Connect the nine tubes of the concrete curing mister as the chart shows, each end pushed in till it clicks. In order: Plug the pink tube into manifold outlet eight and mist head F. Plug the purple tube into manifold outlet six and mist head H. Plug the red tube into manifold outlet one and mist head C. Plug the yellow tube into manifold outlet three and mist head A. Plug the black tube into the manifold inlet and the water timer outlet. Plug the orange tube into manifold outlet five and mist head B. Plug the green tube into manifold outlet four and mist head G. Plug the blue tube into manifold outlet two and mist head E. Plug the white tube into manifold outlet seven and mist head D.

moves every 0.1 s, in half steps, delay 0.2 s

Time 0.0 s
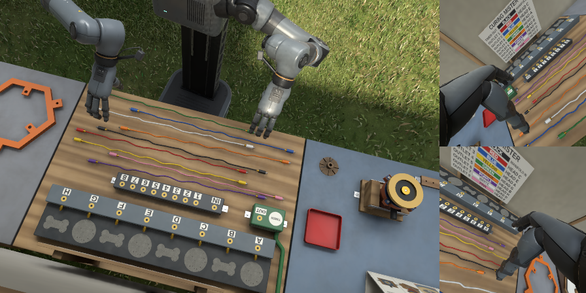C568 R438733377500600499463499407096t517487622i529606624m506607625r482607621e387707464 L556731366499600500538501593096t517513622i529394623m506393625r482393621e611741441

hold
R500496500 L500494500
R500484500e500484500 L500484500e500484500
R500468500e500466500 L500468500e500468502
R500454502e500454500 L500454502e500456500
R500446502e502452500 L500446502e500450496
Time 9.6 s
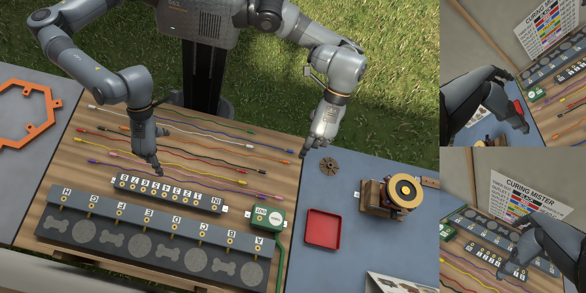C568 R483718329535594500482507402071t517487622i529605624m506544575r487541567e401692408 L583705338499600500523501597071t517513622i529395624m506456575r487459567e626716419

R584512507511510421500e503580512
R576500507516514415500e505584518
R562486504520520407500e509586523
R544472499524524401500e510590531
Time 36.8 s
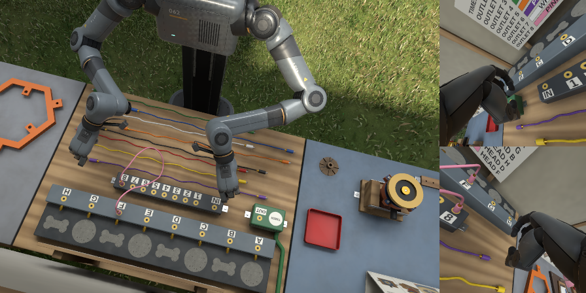C568 R410777349473596503458491410011t517527607i526566609m506543575r487540566e401757451 L534774317532594489496513599010t517473607i526435608m506457575r487460567e599737387

R491548509506500530500 L575562515496500470500
R494546506504500524500 L555564512497502480500
R496546504505500518500 L538558508e513502517
R498540502 L520548503e505504508
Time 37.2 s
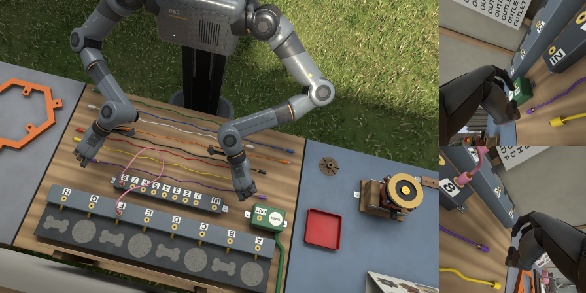C568 R407787351451587507461485409011t517527607i526566609m506543575r487540566e401758452 L553785320553584486501516599010t517473607i526435608m506457575r487460567e607735394

R498530502 L508534501
R498518502 L502520502
R498508502 L500510502
R500502500
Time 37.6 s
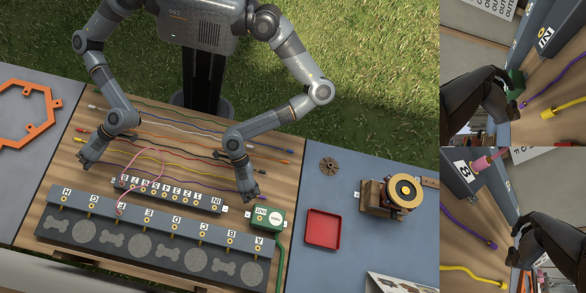C568 R406795352444582509462484409011t517527607i526566609m506543575r487540566e402759452 L558796321556582485502517599010t517473607i526435608m506457575r487460567e609736396

hold
hold
hold
R504508500500500506500e498496494
R506516500501498514500
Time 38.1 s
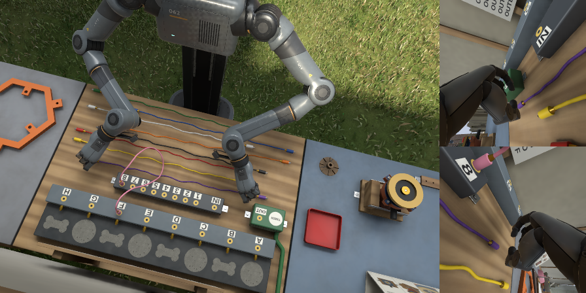C568 R406796352444582509462484409011t517527607i526566609m506543575r487540566e402759452 L558797321556582485502517599010t517473607i526435608m506457575r487460567e608737397

R508522503503498520500
R510526503505498522500
R508528501504496524500
R506530500505496522500
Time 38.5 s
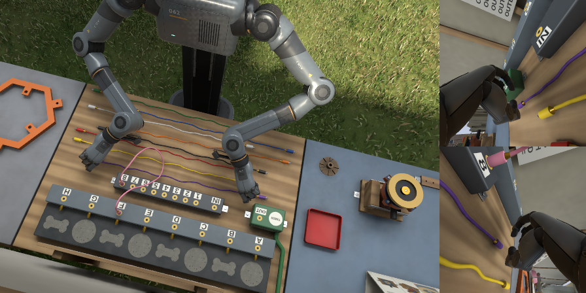C568 R407800352435575509465481408011t517527607i526566609m506543575r487540566e403759450 L558796321556582485502517599010t517473607i526435608m506457575r487460567e608737397

R502528500503498514500
R500524500
R500520502
R500516502
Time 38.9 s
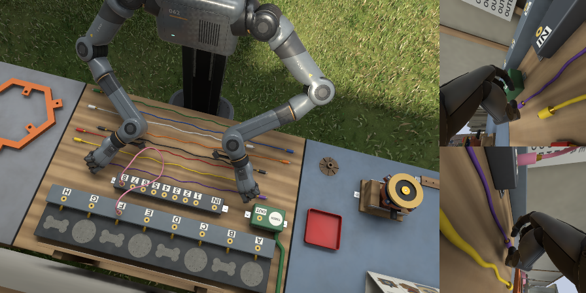C568 R407805352425566510470479407011t517527607i526566609m506543575r487540566e406761447 L558797321556582485502517599010t517473607i526435608m506457575r487460567e608737397

R500508500
hold
Rt501500501
hold
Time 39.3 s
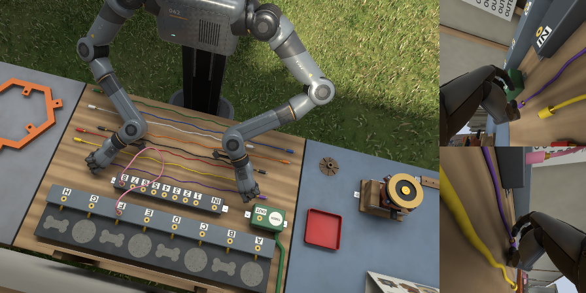C568 R407807352425566510470479407011t516527607i526566609m506543575r487540566e407761447 L558796321556582485502517599010t517473607i526435608m506457575r487460567e608737397

Rt502500501
Ri500499501
hold
L498500498
hold
Rt503500501
Rt503500500
Ri500501499
R500502500t501505500i499494500
R502496500i500495500
Ri500495500
